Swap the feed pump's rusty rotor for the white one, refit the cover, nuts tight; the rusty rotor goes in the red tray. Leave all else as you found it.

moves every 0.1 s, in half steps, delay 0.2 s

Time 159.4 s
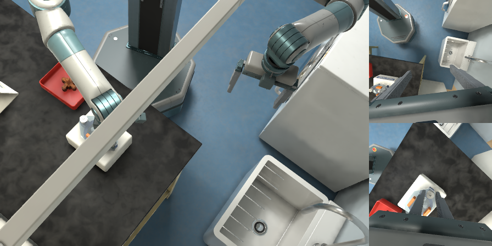C566 R482788353499600500510500400033e438713426 L582737374500600500595500470128e641691433

R498496504500356500500
R498496504500356500500
R498498504500356500500
R498498504500358500500
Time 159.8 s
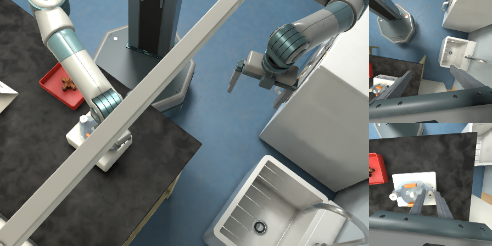C566 R482788353500600500580500440033e437713426 L582737374500600500595500470128e641691433

R498498504500358500500
R498496504500364500500
R498496504500402500500
R498496504500452500481
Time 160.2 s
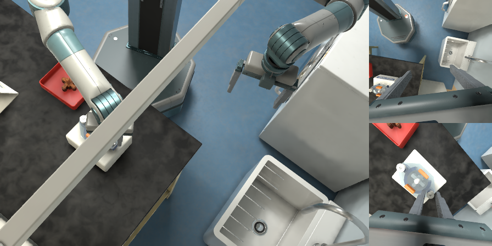C566 R482788353500600500598500518033e437713426 L582737374500600500595500470128e641691433

R498498504500526500500
R498498504500586500500
R498498504500624500500
R498498504500640500500
